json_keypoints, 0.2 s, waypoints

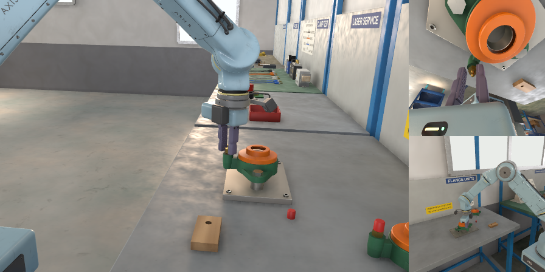R 383 -433 74, 0 0 -100, -70 -71 0, 19. Camera -343 -457 313, 95 11 -28, 12 -99 2
{"arm": {"points": [383.0, -432.6, 194.3, 396.5, -419.0, 74.2, 368.9, -446.8, 74.4]}}

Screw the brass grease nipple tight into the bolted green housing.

{"arm": {"points": [384.6, -434.0, 194.9, 397.0, -414.0, 74.8, 371.6, -454.6, 74.9]}}
